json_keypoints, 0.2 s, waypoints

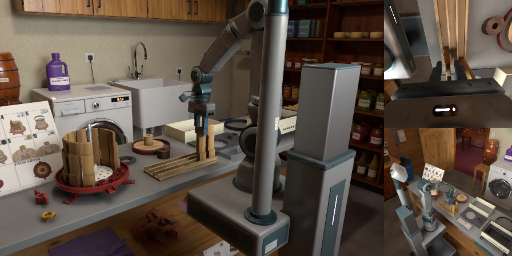R 360 -5 903, 0 0 -100, 100 2 0, 30. Base. Camera -539 772 1265, 74 -61 -28, -63 -78 1
{"arm": {"points": [360.1, -5.4, 1022.6, 335.0, -5.9, 902.6, 385.4, -4.9, 902.7]}, "base": [0.0, 0.0, 0.000]}

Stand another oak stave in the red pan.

{"arm": {"points": [360.5, -5.3, 1022.5, 350.1, -5.5, 902.5, 371.2, -5.0, 902.5]}}
